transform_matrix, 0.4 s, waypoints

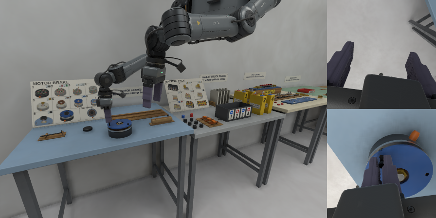R 582 -321 937, -1 0 -100, -61 -79 0, 9. L 588 6 1095, 3 -12 -99, -94 -34 1, 82. Base. Camera 984 382 1238, -74 -60 -31, -63 78 0
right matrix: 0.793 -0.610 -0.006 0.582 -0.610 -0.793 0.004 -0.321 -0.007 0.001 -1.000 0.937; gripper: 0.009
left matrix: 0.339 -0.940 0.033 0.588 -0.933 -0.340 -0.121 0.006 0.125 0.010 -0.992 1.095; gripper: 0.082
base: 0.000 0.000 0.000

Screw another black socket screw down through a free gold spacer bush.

right matrix: 0.793 -0.610 -0.006 0.581 -0.610 -0.793 0.004 -0.321 -0.007 0.001 -1.000 0.926; gripper: 0.006
left matrix: 0.347 -0.937 0.045 0.588 -0.929 -0.350 -0.121 0.005 0.129 0.000 -0.992 1.095
